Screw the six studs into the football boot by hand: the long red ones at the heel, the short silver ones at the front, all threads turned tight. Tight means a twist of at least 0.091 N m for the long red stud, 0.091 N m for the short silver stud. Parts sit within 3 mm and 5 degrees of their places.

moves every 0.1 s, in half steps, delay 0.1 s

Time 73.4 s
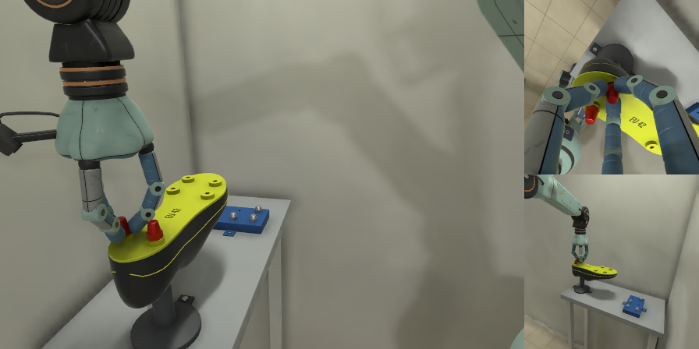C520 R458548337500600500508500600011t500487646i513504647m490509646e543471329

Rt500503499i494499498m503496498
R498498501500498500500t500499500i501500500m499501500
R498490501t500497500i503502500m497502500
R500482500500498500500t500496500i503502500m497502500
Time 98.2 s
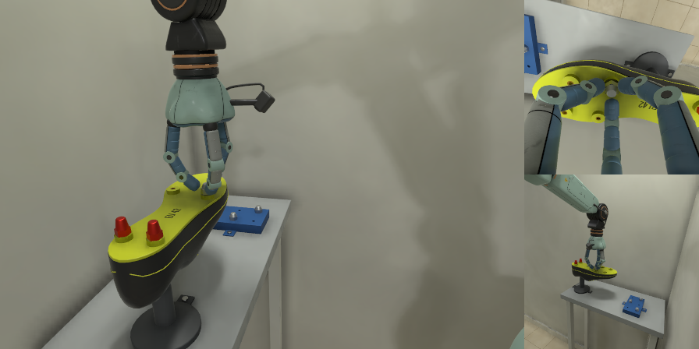C520 R478547366500600500467500405019t500483646i515508647m485509646e557462336

R500500500500382500500
R500500500500380500500t500505500i495498500m503498500
R500500500502382499500
R500500500502390499500i495497499
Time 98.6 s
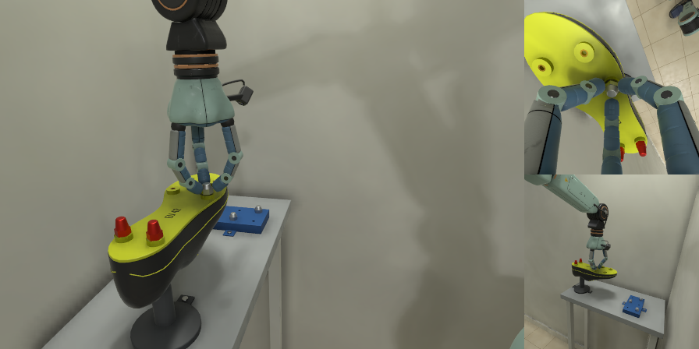C520 R478547366500600500553500415015t500485646i513508647m486508646e557462336

R500500500500432500500t500502500i499499499m503498500
R500500500500476500500t500499500m503498501
Rm504498500
R500502500500500500500t500504498i496497498m503498498
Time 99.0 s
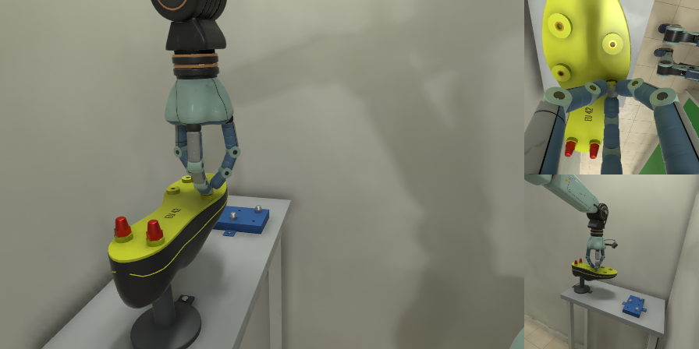C520 R478546366500600500583500444011t500486647i512507646m488507647e557462336

Rt500508496i490494495m508496494
R500502500500508500500t500506498i492496497m505497496
R500500500500550500500t500506498i492496496m507496496
R500500500500594500500t500505498i494497497m505497497
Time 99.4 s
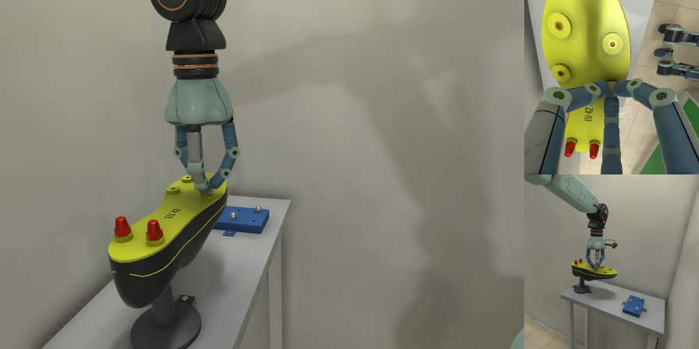C520 R478547366500600500579500439008t500488646i510506646m489506646e557462336

R500502500500616500500
R500502500500620500500
R500500500500618500500i493497497
R500500500501618502500
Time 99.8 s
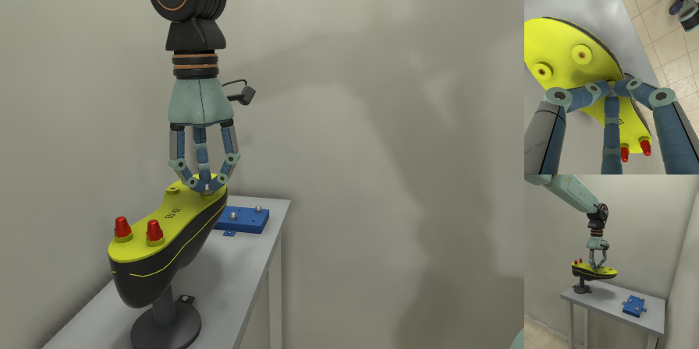C520 R478547366500600500505500400008t500488646i510506646m490506646e557462336

R500502500501620502500
R500502500498618501500
R498502501498618501500
R498502501500618500500
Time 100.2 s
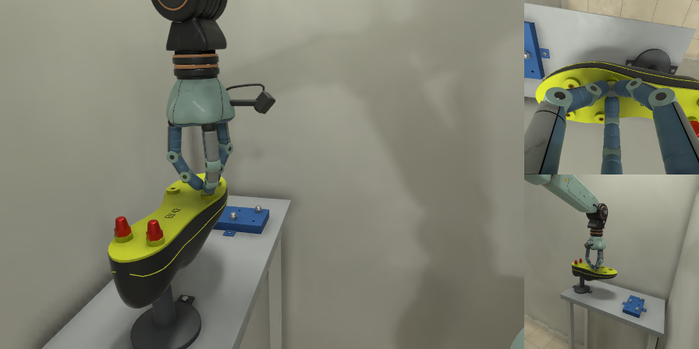C520 R478547366500600500425500434008t500488646i510506646m490506645e557462336

R500502500500620500500
R500502500500620500500
R500500500500620500500
R498502501500620500500i492497496m504497498
